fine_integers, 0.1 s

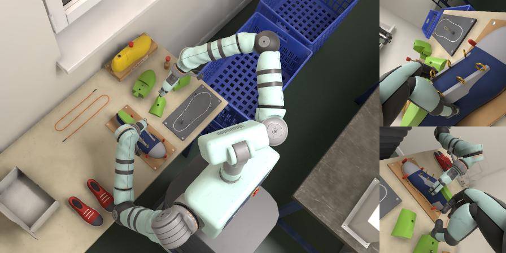R 451 -174 969, 19 0 -98, 0 100 0, 8, tips 14 25 90, 15 54 92, 5 36 62. L 438 0 861, 22 3 -97, -4 100 2, 48, tips 12 -8 105, 18 -68 105, 4 -68 105. Base. Camera 39 414 2436, 15 -34 -93, -74 -66 12
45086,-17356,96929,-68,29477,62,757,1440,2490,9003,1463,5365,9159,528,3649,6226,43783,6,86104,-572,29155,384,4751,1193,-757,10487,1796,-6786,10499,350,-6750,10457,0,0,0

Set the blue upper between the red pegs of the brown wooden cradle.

45093,-17376,96926,-68,29480,60,792,1443,2470,9011,1440,5400,9184,487,3653,6266,43791,-65,86372,-569,29153,442,3206,1401,-2784,10187,1773,-5487,10316,362,-6020,10312,0,12,-2
